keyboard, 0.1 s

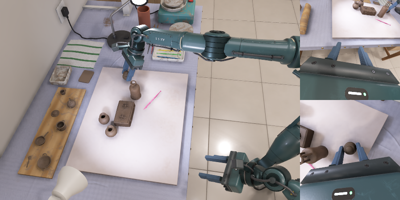R -148 814 746, -37 91 -17, -44 -1 90, 38. L 137 789 310, -79 50 36, 42 1 91, 54. Camera 854, -5 80 60, 100 6 0

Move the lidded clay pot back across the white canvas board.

R> f2 x2
